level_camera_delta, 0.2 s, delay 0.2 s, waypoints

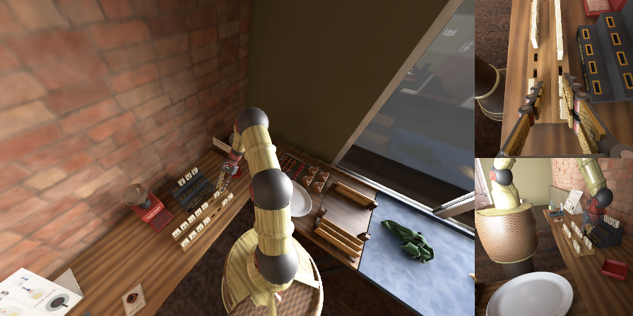R -107 897 524, -41 79 -46, -76 -1 65, 29. Base. Camera 1046, 0 76 65, 100 0 0

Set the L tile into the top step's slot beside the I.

R562533491501501499500 B501500500
